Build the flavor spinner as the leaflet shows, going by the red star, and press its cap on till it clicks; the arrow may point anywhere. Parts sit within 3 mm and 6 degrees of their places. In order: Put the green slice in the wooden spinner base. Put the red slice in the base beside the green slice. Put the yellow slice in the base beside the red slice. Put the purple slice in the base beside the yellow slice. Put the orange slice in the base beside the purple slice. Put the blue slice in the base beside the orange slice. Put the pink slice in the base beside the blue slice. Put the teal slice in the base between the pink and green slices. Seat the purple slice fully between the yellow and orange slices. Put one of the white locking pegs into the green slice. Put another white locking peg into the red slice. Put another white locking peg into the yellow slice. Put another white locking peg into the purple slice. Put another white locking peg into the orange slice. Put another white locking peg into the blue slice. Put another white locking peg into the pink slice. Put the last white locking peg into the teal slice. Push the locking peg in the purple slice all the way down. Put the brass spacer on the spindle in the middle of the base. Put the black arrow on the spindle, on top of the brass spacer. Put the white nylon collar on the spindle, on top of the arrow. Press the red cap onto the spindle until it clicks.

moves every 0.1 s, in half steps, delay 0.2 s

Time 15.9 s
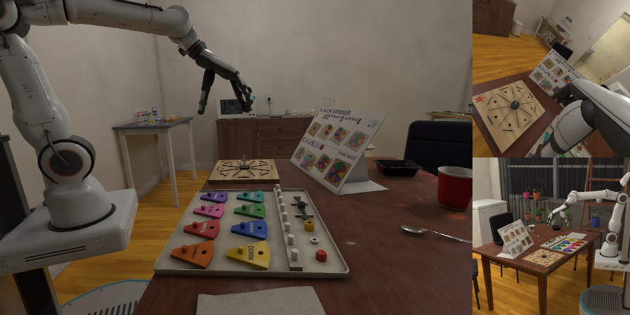C515 R489510458500600500595500530136t521485675i530648677m506649678r482650673l460647646e369448393

hold
B501503500
B504510500
R499500502 B507520500
B510530500
B514539500
B517547500
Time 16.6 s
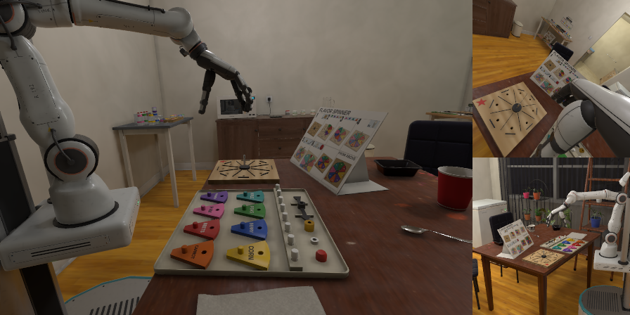C515 R490510469500600500595499530136t521484675i530648677m506649678r482650673l460647646e369448401

R502500501 B519552500
B520557500
B521560500
B522563500
B522563500
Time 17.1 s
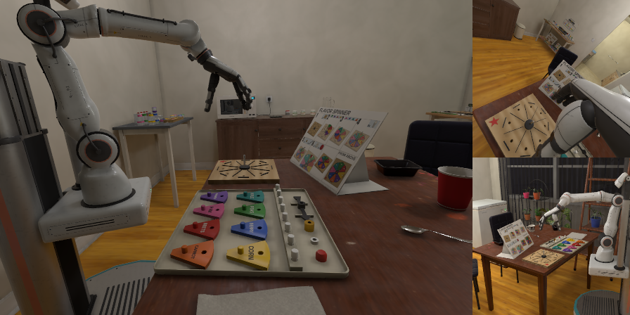C515 R491510501500600500595500530136t521484675i530648677m506649678r482650673l460647646e370448433

B521561500
B520557500
B518551500
B516545500
B513537500
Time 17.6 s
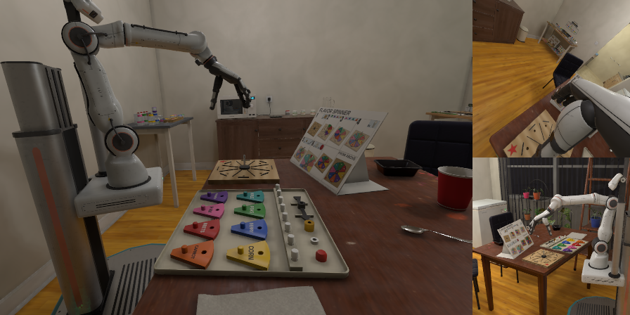C515 R492510532500600500595500530136t521484675i530648677m506649678r482650673l460647646e372448467

B510527500
B506518500
B503508500
hold
hold
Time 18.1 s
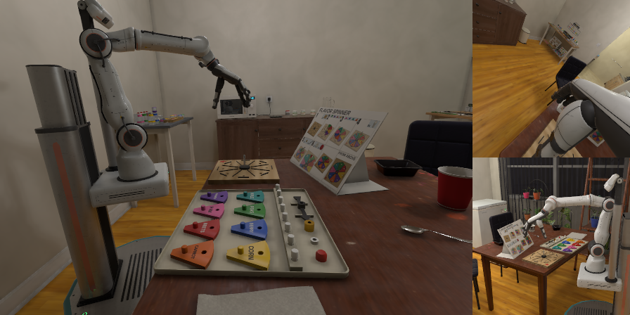C515 R493510546500600500595500530136t521484675i530648677m506649678r482650673l460647646e372448481

hold
hold
hold
Ri498500500m500482499r500493501l500499500
Ri495500500m500444485r500461498l502479508
Ri493500499m502421452r502417467l507436502
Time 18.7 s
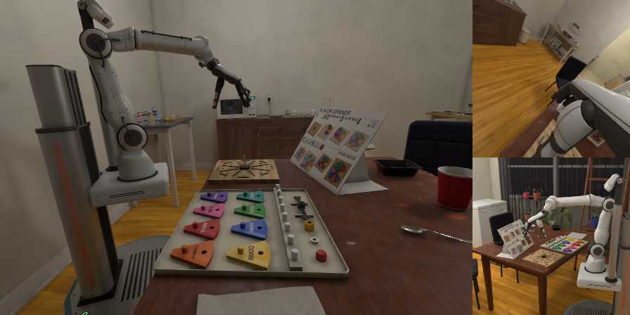C515 R493510546500600500595500530136t521485675i529648677m506645678r482648673l460647646e372448481

Ri494500499m503437433r503419431l510413468
Rm503471447r502456431l507435435
Rm501494475r501492459l502474443
Rm500499493r501500486l500499470
Rr501499494l501500495
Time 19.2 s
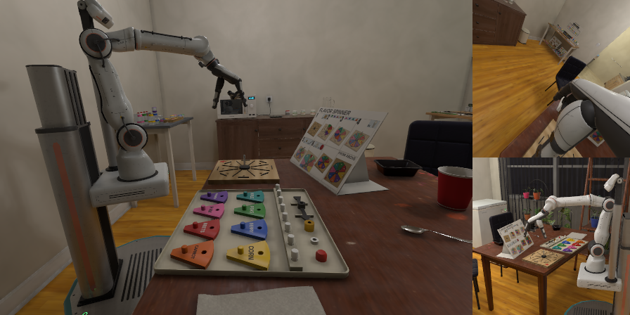C515 R493510546501600500595500530099t521484675i522648676m509562608r485558600l469553594e372448481

Rm500500499r500500497l501500497
Rr500500498l501501498
Rl501501498
Rl501501498
R500498496t500503501i500490502
R501494487500502500500t500508501i500484502
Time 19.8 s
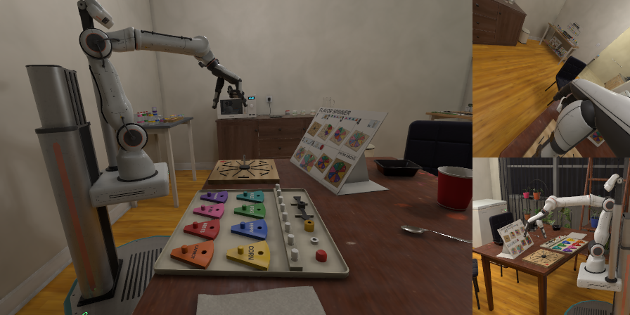C515 R493510546500600500595500530099t521484675i522648676m508562606r486557594l470555586e372448481

R500490475500504500500t500511501i500482501l500500499
R502492455500508500500t500511500i500487500
R504498440500510500500t500512500i500488500
R504502433500510500500t500513500i500486500
R504504433500510500500t500513500i500487498
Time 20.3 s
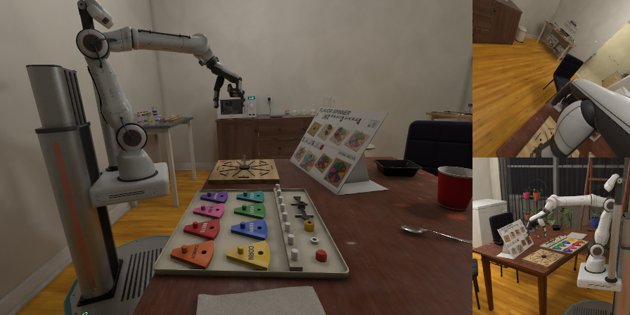C515 R494509535500600500597499524069t522501677i522623678m508562606r486557594l470555585e369449481

R505504431498512499500t500512500i500487490
R505508431497512501500t500512500i501488481
R504508436497510501500t500510497i502489482
R505508434497510501500t500510492i502490489
R505510434498512499500t500510484i501489497
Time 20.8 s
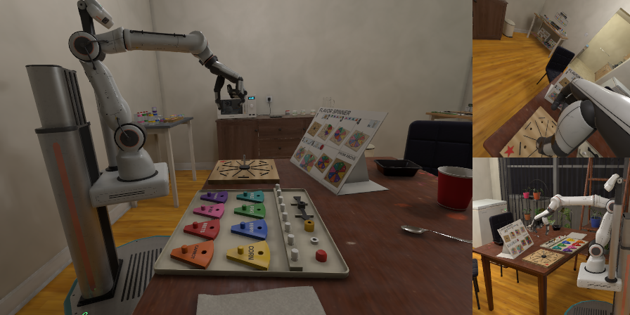C515 R495511519500600501599499515041t522519676i523602660m508562606r486557594l470555585e363450483

R505510434498512499500t501510481i500494499
R504510433497510501500t502510486i501495500
R504512433497510501500t502510494i501496500
R504512436498512499500t501509498
R504512436498512499500i500498500
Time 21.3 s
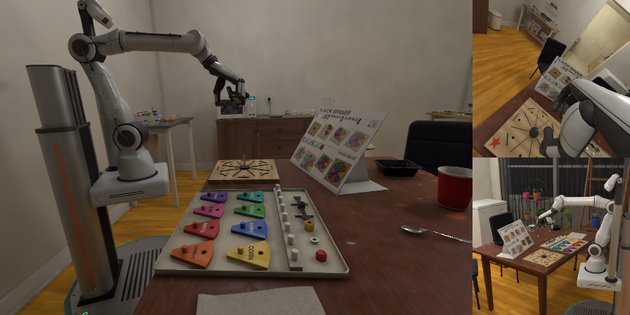C515 R496514498500600500600500503018t524537655i525591657m509562606r486557594l470555585e360451488

R504512436497510501500t500504500
R504514436497510501500
R505514434500512500500t500502500
R505514434500512500500t500500499i500497499m500500499r500500499
R505514434497510501500t500501500i499499500m501500500r500499500
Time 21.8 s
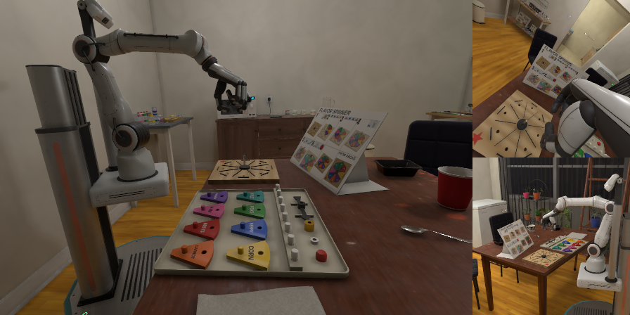C515 R498518481500600501600500493011t524543655i525590657m509562605r486557594l470555585e362450492

R504514436497510501500t500501500i500498499m500500499r500500499
R504514436498512499500i500501500m500500501r500500501
R504514436498512499500
R505516438497510501500
R505518438497510501500
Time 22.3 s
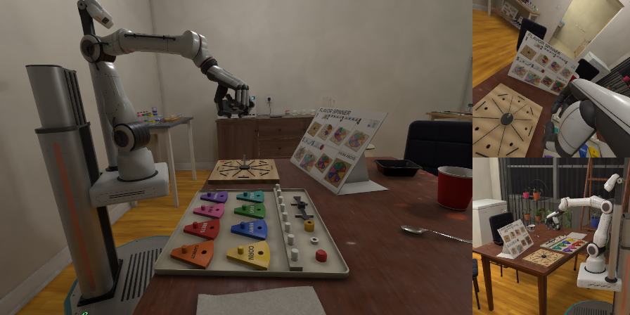C515 R499522464500600501599500483010t524544654i525589656m509562605r486557594l470555584e367449495

R504518436498510499500
R504518436498510499500
R503518437498512499500
R505520438498512499500
R505520438498510499500r500500499
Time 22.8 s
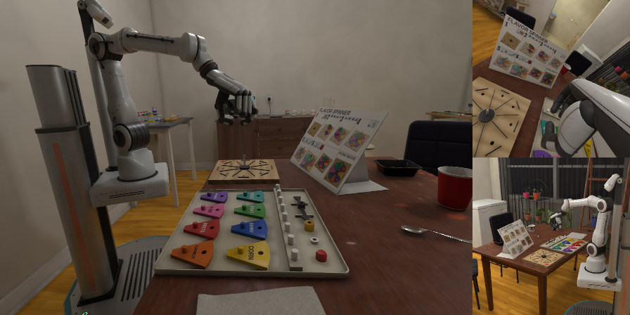C515 R500527447500600501597500474010t524544654i525590656m509562606r486557594l470555584e375448495

R505520438497510501500
R503522437497510501500
R503524437498510499500
R504522440498510499500
R504524440498512499500
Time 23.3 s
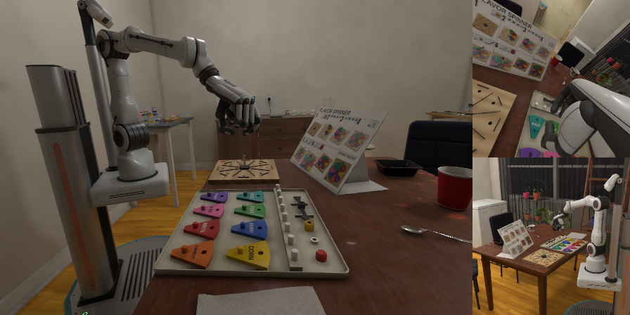C515 R502534427500600501593501464010t524544654i525590656m509562606r486557594l470555584e384447491

R504528440498512499500
R505528443498510499500
R505530443497508501500
R504534445497510501500
R504538449498510499500
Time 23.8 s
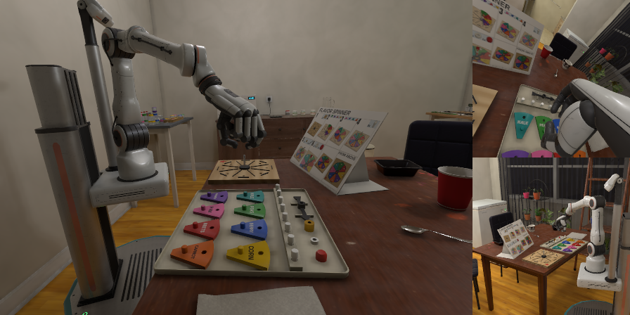C515 R503542411499600501589501455010t524544654i525590656m509562606r486557594l470555584e394447484

R503540454497508498500
R502544460497506498500
R502544471498506499500
R500536484
R500522496
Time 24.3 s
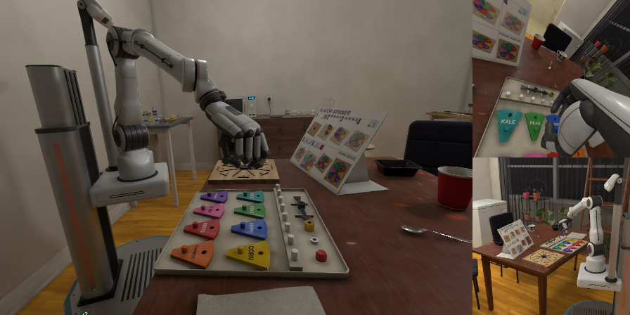C515 R504553400500600501586501449010t524544654i525590656m509562606r486557594l470555584e402449476

R500510500
hold
hold
hold
hold
R499498502
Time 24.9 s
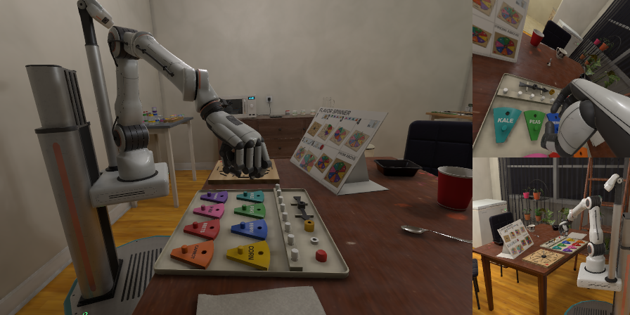C515 R504556399500600500586500449010t524544654i525590656m509562606r486557594l470555584e403449475

hold
R499498502
hold
R499498502
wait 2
R499508502e499510502
R499524502e499526502
R499540502e500538500
R500548500e501542498
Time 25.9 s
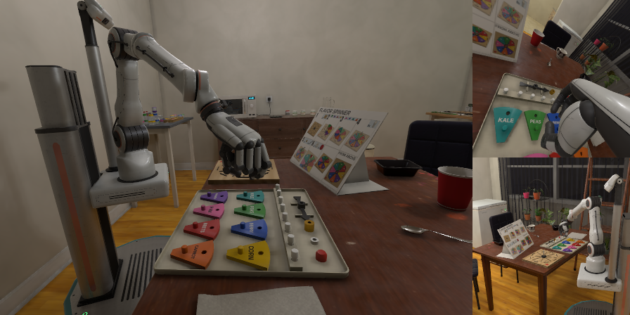C515 R504559400500600500586500449010t524544654i525590656m509562606r486557594l470555584e403452475

R500548500e501542498
R499544502e500542500
R499536502e499540502
R499524502e495538504
hold
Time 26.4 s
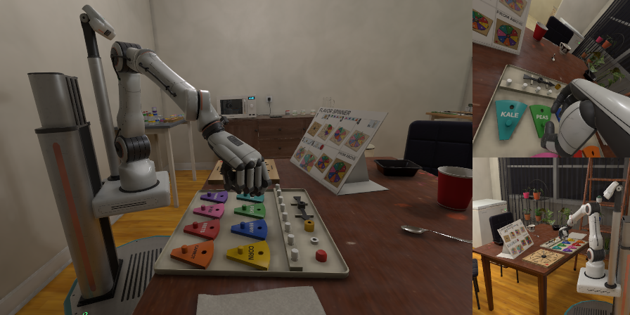C515 R504572400500600500586500449010t524544654i525590656m509562606r486557594l470555584e403463475

hold
R498498499
hold
hold
hold
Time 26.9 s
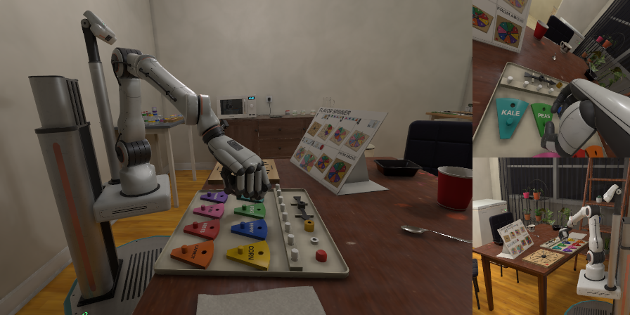C515 R504573400500600500586500449010t524544654i525590656m509562606r486557594l470555584e403466475

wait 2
R498512499
R498524496
R497532498
R498530499
R500524500
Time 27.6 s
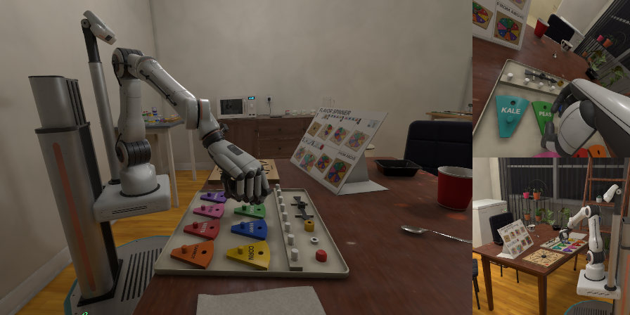C515 R503577399500600500586500449010t524544654i525590656m509562606r486557594l470555584e404466474

R499516502
R499508502
hold
hold
Rt500504500i500496501
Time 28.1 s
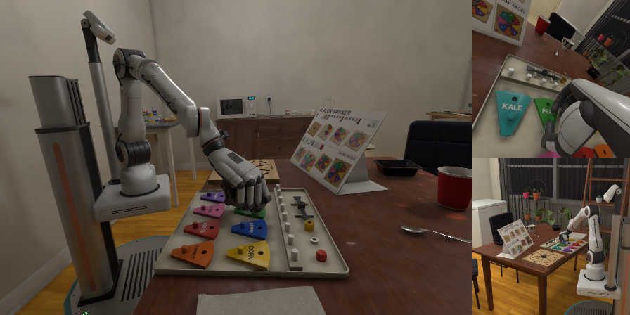C515 R503581399500600500586500449010t524544654i525589656m509562606r486557594l470555584e405467472

hold
Rt500504500i500496501
Rt500498500i500496501
Ri500496501
Ri500495501
Ri500495500
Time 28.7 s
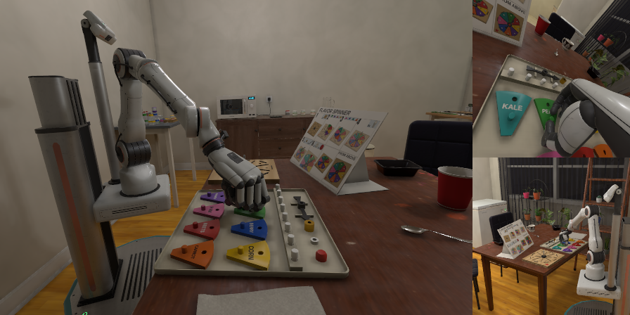C515 R503581399500600500586500449006t524544655i526583656m509561606r486557594l470555584e405467472

Ri500495500
Ri500495500
Ri500496501
Rt501503500i500501501
Rt501506499i501499499m500500498r500500499l500500499
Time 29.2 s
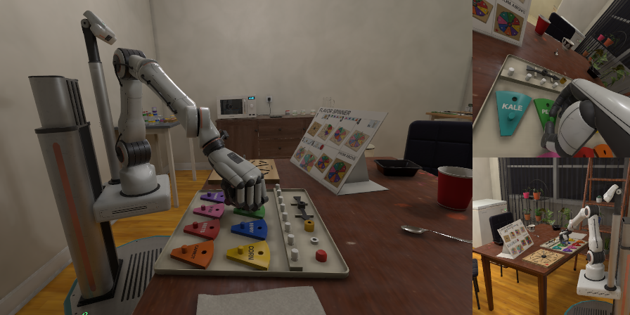C515 R503581399500600500586500449003t524544655i526576656m509561605r486557594l470555584e405467472

Rt501509497i501496497m500499495r500500496l501500496
Rt501509496i501494496l501501496
R499494502t501508497m500500495r500500496l501501496
R499482502t501508497i501493497m500500495r500500496l501501496
R501468510r500500496
R503456527m500500496r500501496l501501497
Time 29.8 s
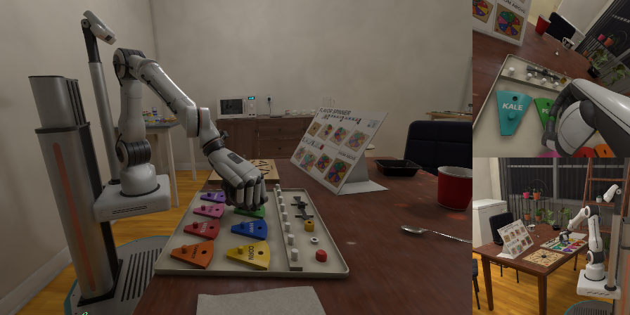C515 R503580399500600500586500449000t525548654i527576655m509561599r486557589l470556580e405467473

R509448553t500507498i501494497m500500496r500501496l500501497
R514450580t500506498m500500496r500501496l500501497
R519454600500502500500m500501496r499501496l500501497
R521462609t501507497i501493496l500501498
R522468611t501508497i501492496m500502498r499502498l500501498
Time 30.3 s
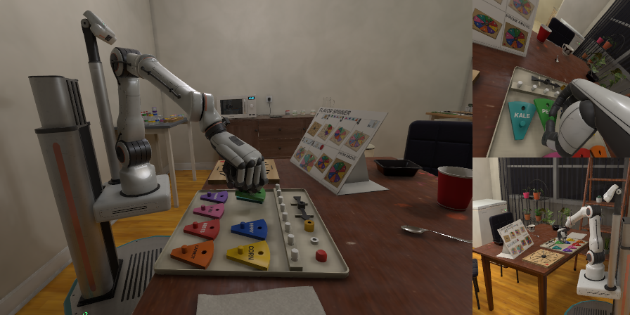C515 R506568413501600500586499449000t524548654i526576656m509561593r486558583l470558574e396464483

R522472614501500503500m500502498l500501499
R522476614r500502499
R522482614502500501500
R523488617
R525492618503500499500
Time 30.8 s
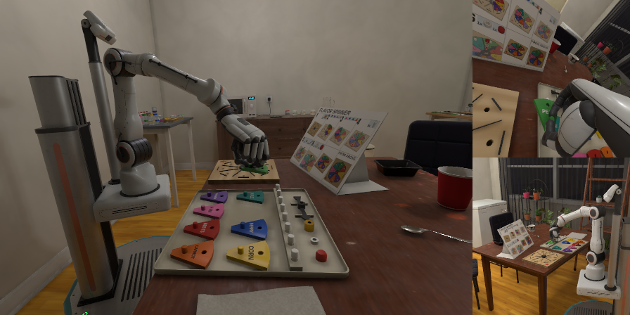C515 R513560447500600499585499448001t524548654i526576656m509564589r486560580l469559572e388463489

R524498615
R524506615
R523516605502500501500
R519528592
R514536568
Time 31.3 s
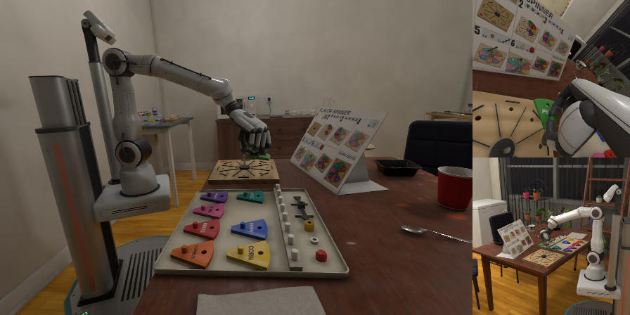C515 R519560476500600499585499448001t524548654i526576656m509564589r486560580l469559572e390463489

R509542544503500499500
R505538524
R500528509
R499514502
R498506499t501506498i501493497r500501499
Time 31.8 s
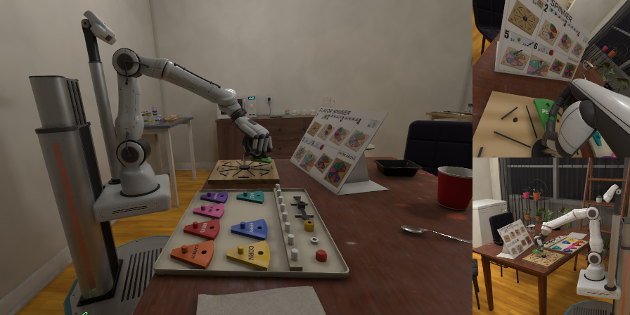C515 R522570490500600499585499447001t524548654i526576656m509564589r486560580l469559572e397464490

Rt501504499i501496498
Rt501503499r500501500
Rm500500501l501500501
Rm500500502r499500501
Rl501499501
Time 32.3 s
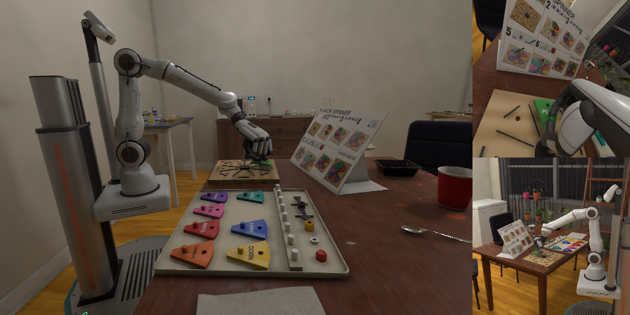C515 R522571490500600500585500447001t524547655i527576656m509564590r486561580l469559573e397464490

R499498497
hold
hold
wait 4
R499506502499496493500
R498512503501494487500
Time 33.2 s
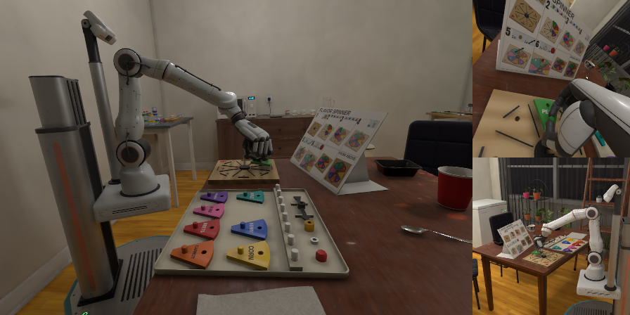C515 R522571489500600500585500447001t524547655i527576656m509564591r485561581l469559573e397464490

R498514503500496484500
R496514502500498484500t501505498i501495497
R496514502t500504499i500496498m500500499
R497508501
R496504500m500499500
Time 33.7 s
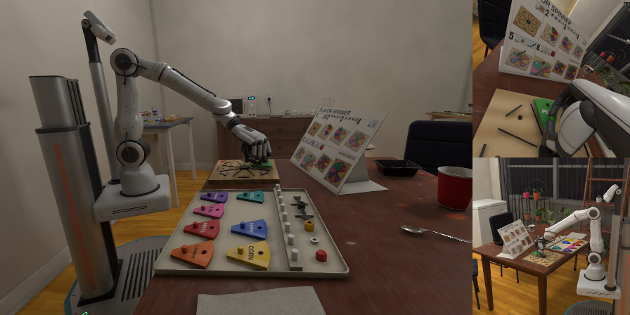C515 R522576490512599500586490450001t524547655i526576656m509564590r485561581l469559573e394464490

R494502499501500503500
R498504499501500510500m500500501
R502504501502500513500
R500504500
hold
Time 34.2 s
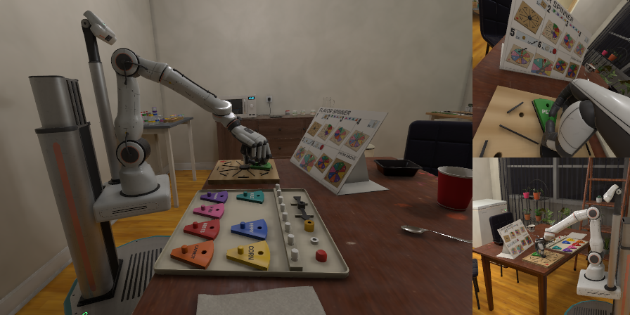C515 R521577491506600501586495450001t524547655i526576657m509563591r485561581l469559573e396464490

Rl500500501
hold
Rt501503499i501497498
R500498500t500501500i500499500l501500500
R500496500t500499500i500501500
Rt500498500i500501500
Rt500498500i500502500
R498498499t500498500i500502500
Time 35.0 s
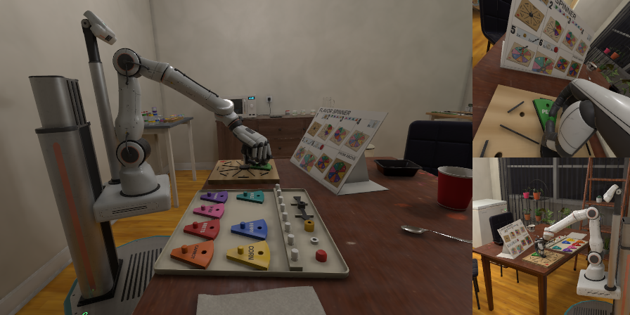C515 R521577491505600501587496450003t524546655i526578657m509564591r485561581l469559574e397464490

R498496499t500495500i499507500m500499502r500499502l500499501
R498488499i498510500m500499507r500498506l501498505
R498474499t501498500m500498510r500499506l500499505
R497450498t500502500m499500509r500499505l501499503
R494432490m500500503r500501504l500500502
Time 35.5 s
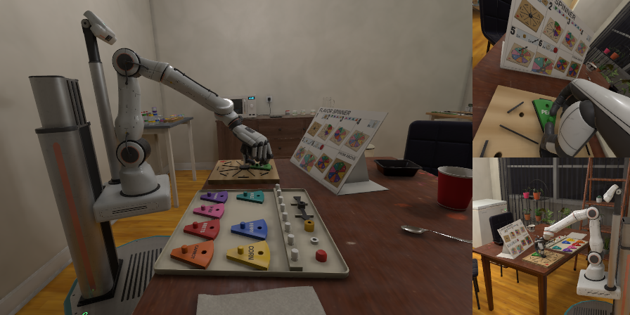C515 R521574490506600501586496450013t524541655i525588657m509562598r485559586l469557578e395464490

R478434453499500502500m500500503r500500503l501500502
R461454415i500500499m500500503r500500503l500501504
R453472397501500503500r500500502l501500502
R450486391501500503500m500500502r500499502l500500502
R449494388r500499502l501499501
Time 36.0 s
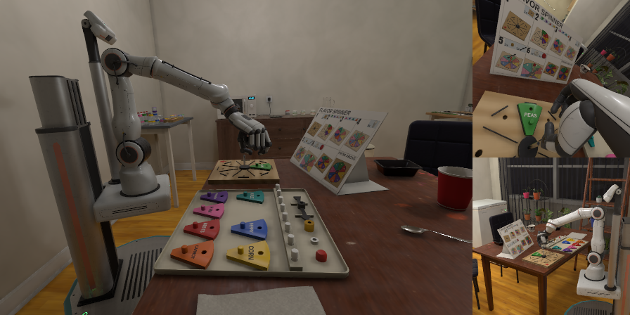C515 R515560478505600501587496450011t524543655i525590657m509562604r486559591l469557582e382464489

R450500391498502503500l501499502
R451504389r500499502
R451508389498500503500
R451508389498500503500
R451510389498502503500
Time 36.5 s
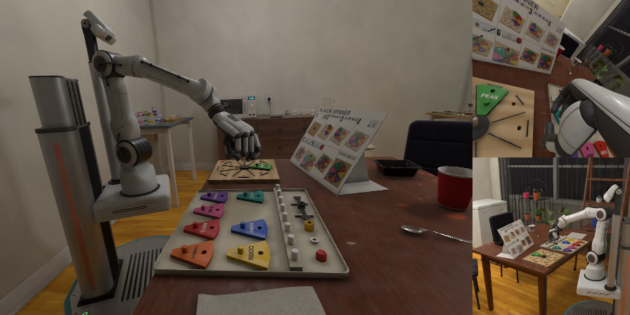C515 R502560447504600501586497450011t524543655i525590656m509561605r486557594l470556584e376464494

R451512389498502503500
R451516389
R451518392496500502500
R451518392
R453522393
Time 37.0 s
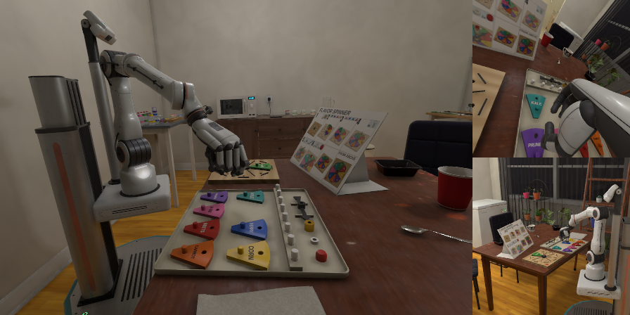C515 R486564413502600501586499449011t524543655i525590656m509561605r486557594l470556584e384463492

R455524394498502503500
R458524405
R462524416
R470524435
R478524453
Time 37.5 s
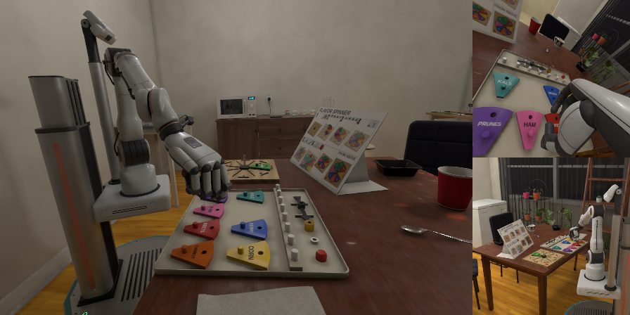C515 R474570385500600501585500448011t524543655i525590656m509561605r486557594l470556584e394464478

R487520470
R494516487
R498506496
R500502500498500499500
hold
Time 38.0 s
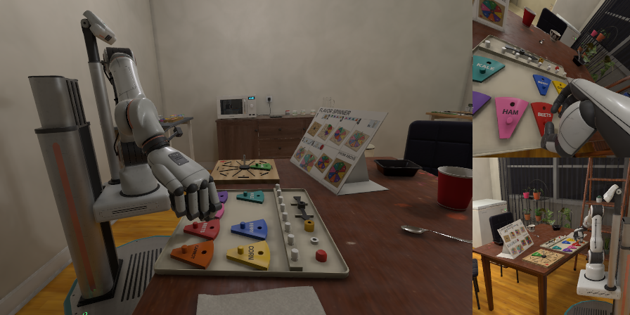C515 R471575378500600501585501448011t524543655i525590656m509561605r486557594l470556584e396465472

hold
hold
hold
R500498504
hold
R501498503
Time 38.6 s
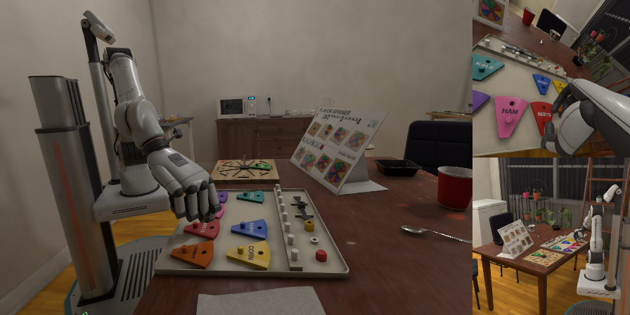C515 R471575378500600500585500448011t524543655i525590656m509561605r486557594l470556584e396465472

hold
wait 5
R497508501
R496516500
R497522501
R500522500
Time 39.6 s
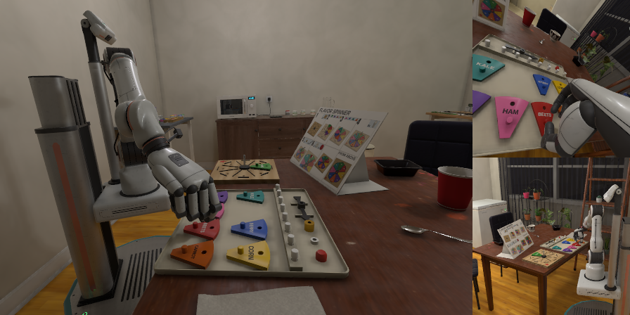C515 R471576378500600500585500448011t524543655i525590656m509561605r486557594l470556584e396466472

R500518500
R500510500
R501504503
hold
hold
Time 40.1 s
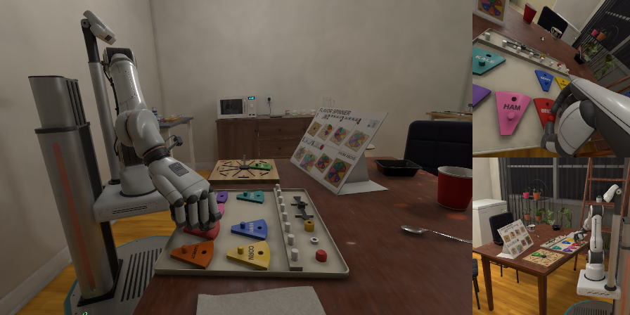C515 R470581377500600500585500448011t524543655i525590656m509561605r486557594l470556584e397466470

R499500502
Rt500503499i500498500
Rt500505500i500495501
hold
Rt500503500i500495500
Rt501503500i501495500
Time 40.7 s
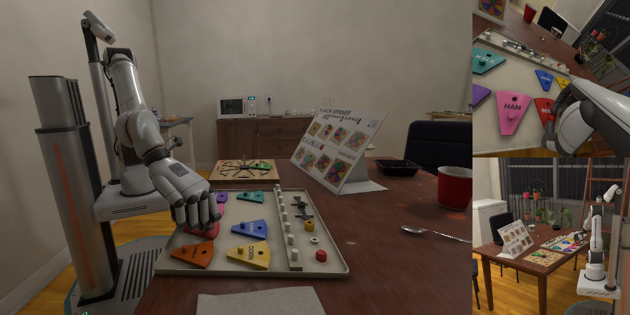C515 R470581378500600500585500448004t524547655i525585657m509561605r486557594l470556584e397466470

Rt501498500i501495500
Rt500497500i500495500
Ri500495500
Ri501495500
Ri501495500
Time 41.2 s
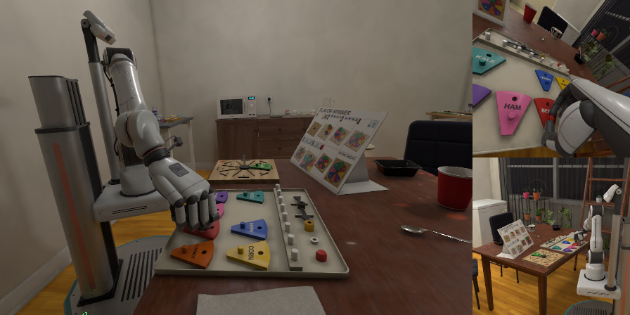C515 R470581378500600500585500448003t524545655i526578657m509561605r486557594l470556584e397466470

Rt500505499i500499499
Rt501508498i500498498m500501497r500500497l500500498
Rt501511496i501495496m500499495r500500496l501500496
Rm500500495r500500496l501501496
R500496500t501509496i501492496m500500495r500500496l501501496
